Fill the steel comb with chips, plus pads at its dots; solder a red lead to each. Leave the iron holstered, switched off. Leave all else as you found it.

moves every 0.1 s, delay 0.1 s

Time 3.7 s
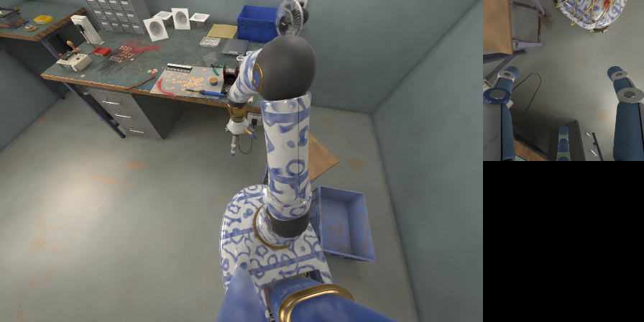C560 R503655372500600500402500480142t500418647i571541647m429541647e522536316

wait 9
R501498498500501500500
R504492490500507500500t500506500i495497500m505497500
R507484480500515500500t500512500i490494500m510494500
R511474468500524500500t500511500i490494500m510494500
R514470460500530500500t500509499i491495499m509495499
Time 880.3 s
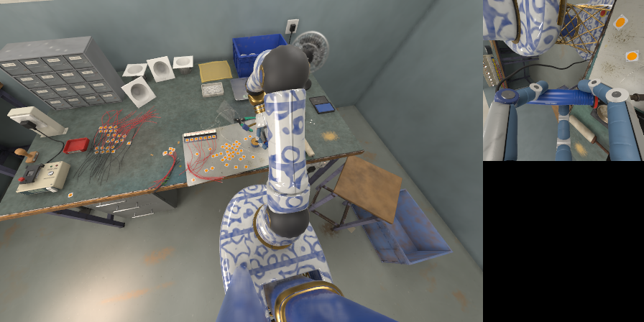C561 R533645349533571437517561578043t500464647i532516647m486509648e520550325

hold
hold
hold
hold
hold
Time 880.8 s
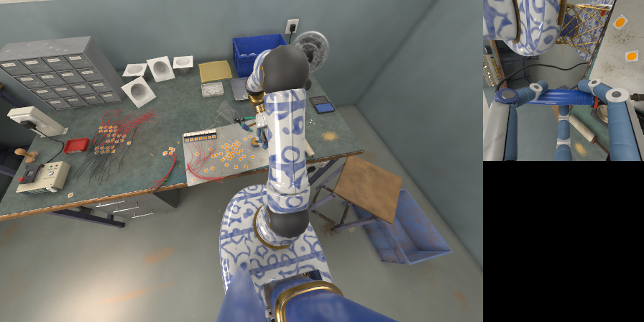C561 R533645349533571438517561578043t500464647i532516647m486509648e520550325

hold
hold
R498489503500496500500
R493479508499491500500
R479481519499481500500
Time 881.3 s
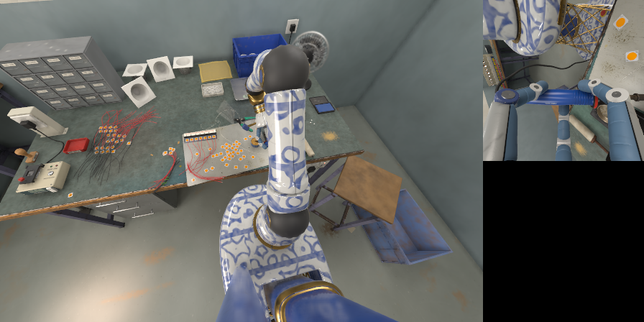C561 R533644349534571438515561578043t500464647i532516647m486509648e520549324

R466490530500471500500
R458497535501467500500e476512506
R457499534501468500500e476514507
R458505533500471500500e474517509
R457510532500474500500
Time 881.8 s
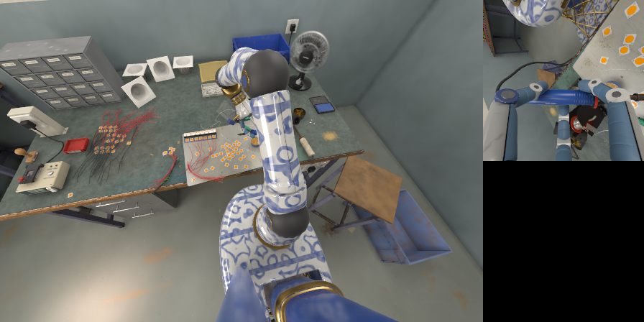C561 R518638364558571460478561577043t500464647i532516647m486509648e510552325

R458517531501477501500
R461521529501478501500
R470522523501483501500
R479521516501488501500
R490513508
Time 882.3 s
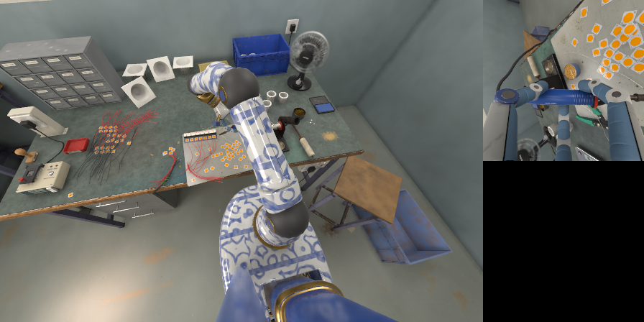C561 R498647380568572485450560562043t500464647i532516647m486509648e497564330

R496505502500497501500
hold
hold
hold
hold
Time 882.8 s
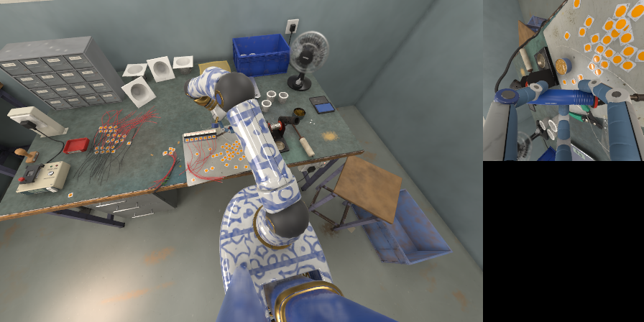C561 R495651382568573489446560559043t500464647i532516647m486509648e495567331

hold
hold
hold
hold
hold
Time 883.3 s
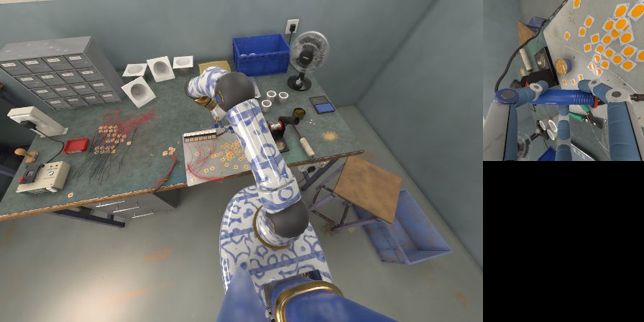C561 R495651382568573489446559559043t500464647i532516647m486509648e495566331

hold
hold
hold
hold
hold
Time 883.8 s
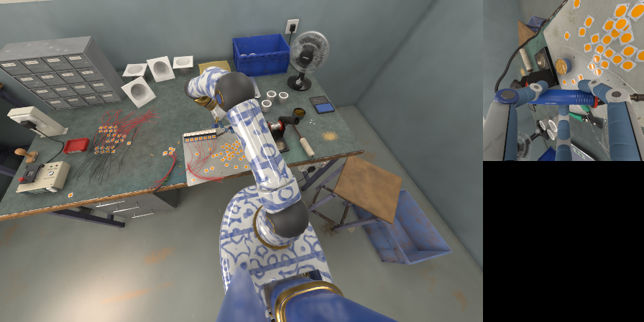C561 R495651382568573489446559559043t500464647i532516647m486509648e495566331

hold
hold
hold
hold
hold
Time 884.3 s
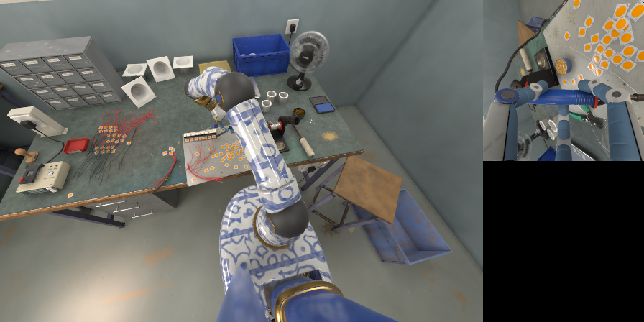C561 R495651382568573489446559559043t500464647i532516647m486509648e495566331

hold
hold
hold
hold
hold
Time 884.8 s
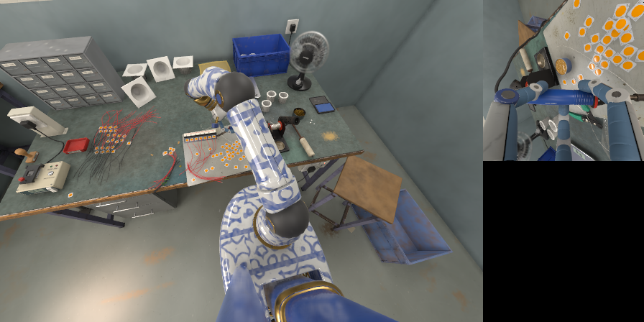C561 R495651382568573489446559559043t500464647i532516647m486509648e495566331

hold
hold
hold
hold
hold
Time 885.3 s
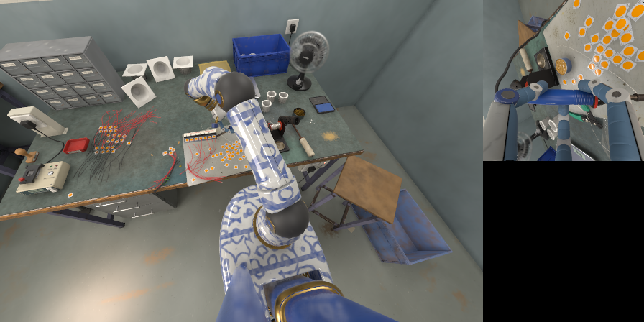C561 R495651382568573489446559559043t500464647i532516647m486509648e495566331

hold
hold
hold
R501502501
R502504502
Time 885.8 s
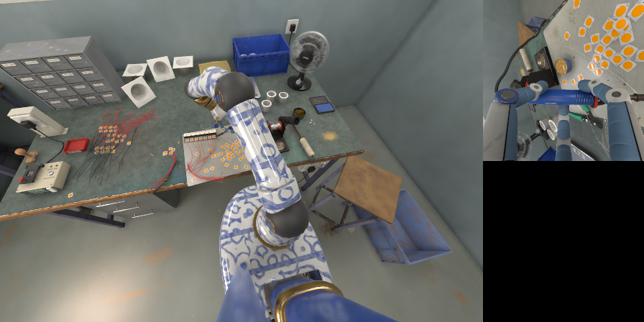C561 R495651382568573489446559559043t500464647i532516647m486509648e495566331

R502504501
R501502500
hold
R499500500
hold
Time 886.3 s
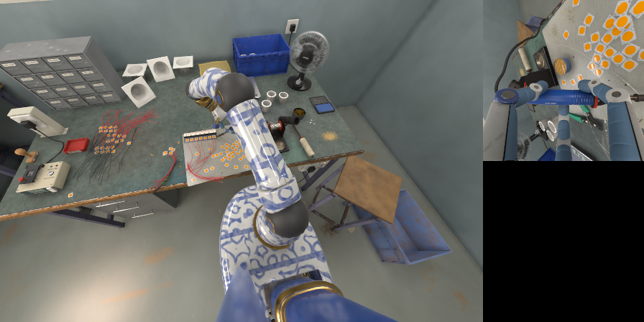C561 R496652382568573489446560559043t500464647i532516647m486509648e495567332

R498500500
hold
hold
hold
R500499500
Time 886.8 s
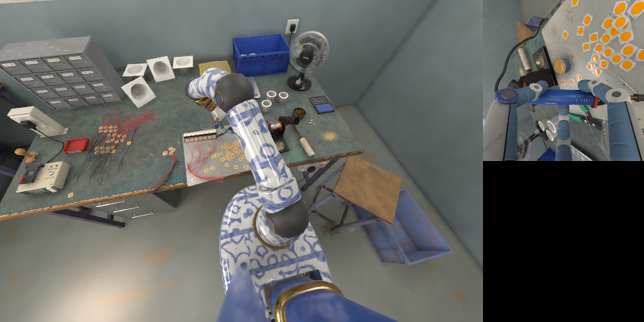C561 R495652382568573489446559559043t500464647i532516647m486509648e495568332

hold
hold
hold
R500499500
R500498500
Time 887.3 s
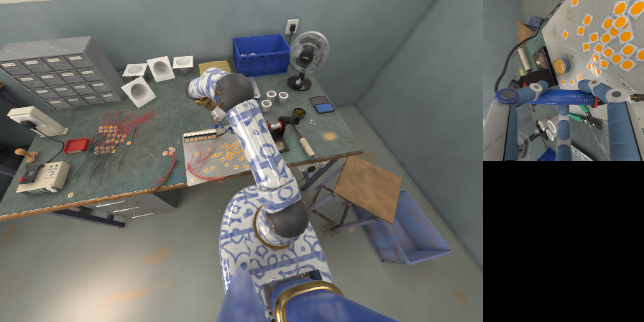C561 R495652382568573489446559559043t500464647i532516647m486509648e495568332

R498498500
R497499501
hold
hold
R500501500
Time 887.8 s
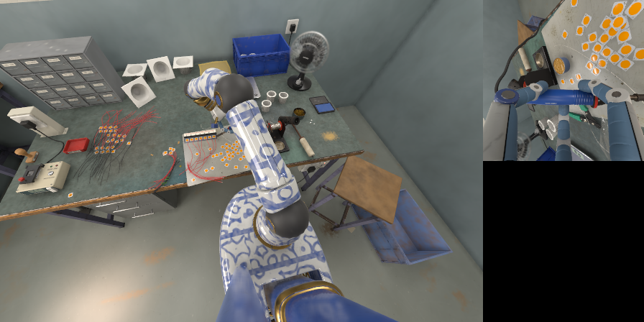C561 R494652383568573489446560559043t500464647i532516647m486509648e495568332

R500502500
hold
hold
hold
hold
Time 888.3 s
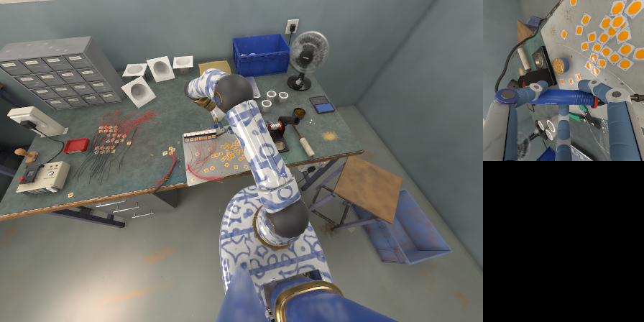C561 R494652383568573489446559559043t500464647i532516647m486509648e495568332

hold
hold
R501499499
hold
hold
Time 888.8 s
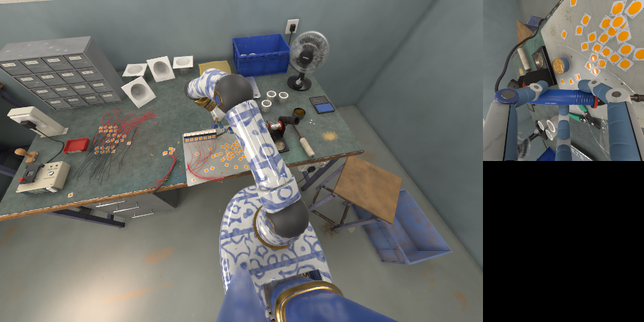C561 R495652383568573489446559559043t500464647i532516647m486509648e495568332

R500500500
hold
hold
hold
hold
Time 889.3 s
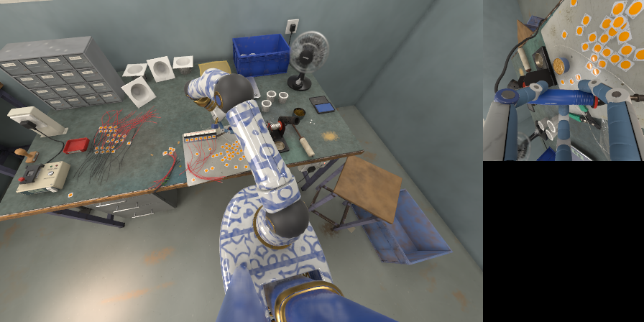C561 R495652382568573489446559559043t500464647i532516647m486509648e495568332

hold
hold
hold
hold
hold
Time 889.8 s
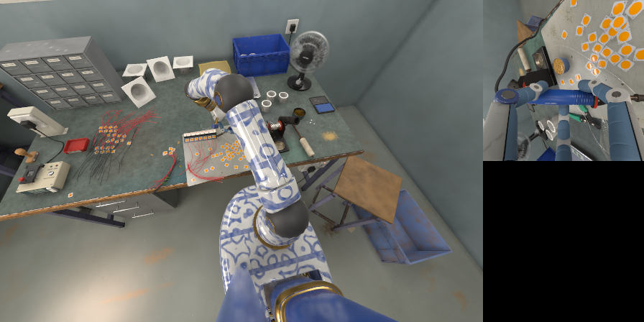C561 R495652382568573489446559559043t500464647i532516647m486509648e495568332

hold
hold
hold
hold
hold
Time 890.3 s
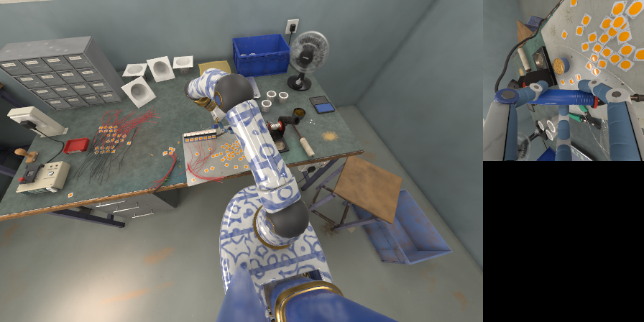C561 R495652382568573489446559559043t500464647i532516647m486509648e495568332

hold
hold
hold
hold
hold
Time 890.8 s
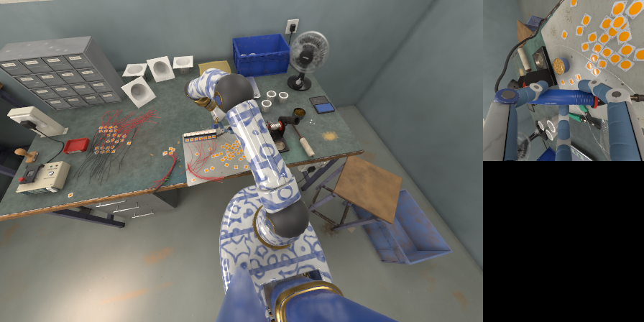C561 R495652382568573489446559559043t500464647i532516647m486509648e495568332

hold
hold
hold
hold
hold
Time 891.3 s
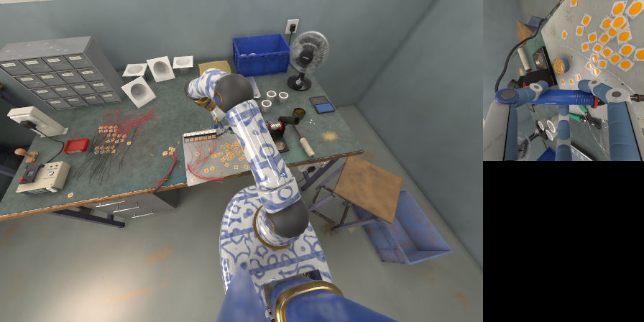C561 R495652382568573489446559559043t500464647i532516647m486509648e495568332

hold
hold
hold
hold
hold
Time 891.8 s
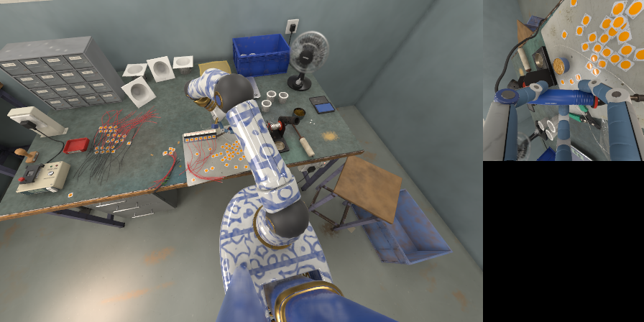C561 R495652382568573489446559559043t500464647i532516647m486509648e495568332

hold
hold
hold
hold
hold
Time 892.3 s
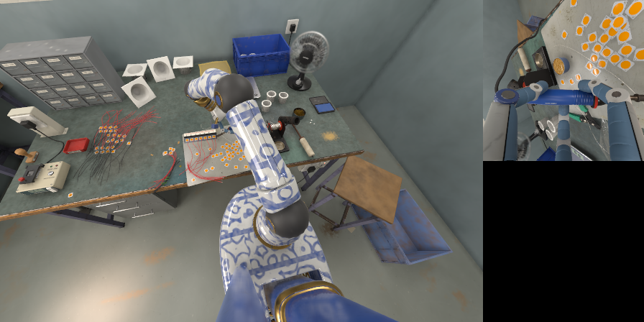C561 R495652382568573489446559559043t500464647i532516647m486509648e495568332

R500497500
R500494500
R503494500
R506496501
R505498501
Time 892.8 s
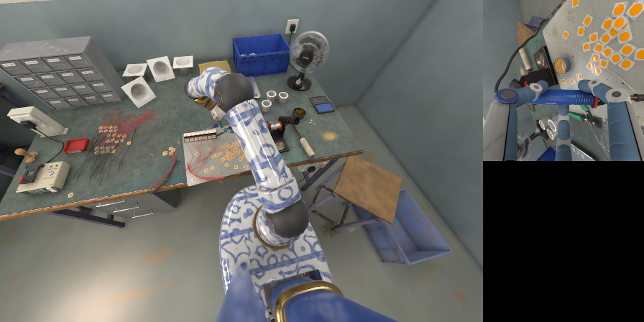C561 R495651382568573489446559559043t500464647i532516647m486509648e495567331

hold
hold
hold
hold
hold
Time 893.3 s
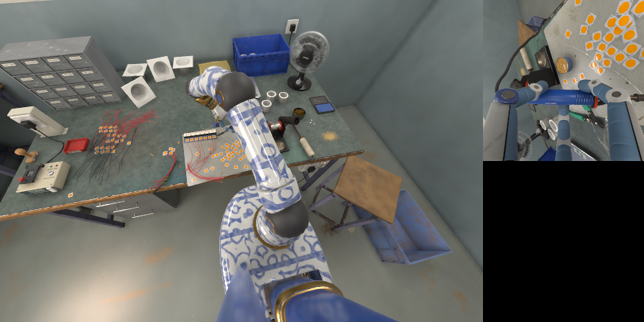C561 R496650383568573489446559559043t500464647i532516647m486509648e496566331

hold
hold
hold
hold
hold
